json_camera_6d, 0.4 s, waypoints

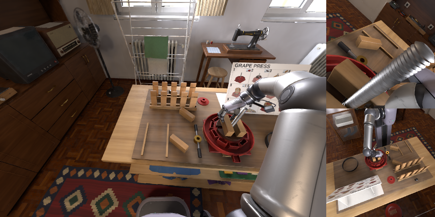R 311 54 565, 1 80 61, -100 -4 7, 23, tips 13 22 104, 21 57 105, 6 57 105, -8 32 49. Base. Head -1 48. Camera 584, 0 -67 -74
{"arm": {"position": [0.311, 0.054, 0.565], "rotation": [-0.084, 0.604, -0.792, -0.996, -0.043, 0.073], "gripper": 0.023, "thumb": [0.013, 0.022, 0.104], "index": [0.021, 0.057, 0.105], "middle": [0.006, 0.057, 0.105], "ring": [-0.008, 0.032, 0.049]}, "base": [0.000, 0.000, 0.000], "head": [-0.014, 0.834]}

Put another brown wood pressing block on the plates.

{"arm": {"position": [0.311, 0.053, 0.565], "rotation": [-0.081, 0.607, -0.790, -0.997, -0.043, 0.069], "gripper": 0.022, "thumb": [0.013, 0.021, 0.104], "index": [0.021, 0.058, 0.105], "middle": [0.006, 0.058, 0.105], "ring": [-0.008, 0.032, 0.049]}, "base": [0.000, 0.000, 0.000], "head": [-0.014, 0.834]}
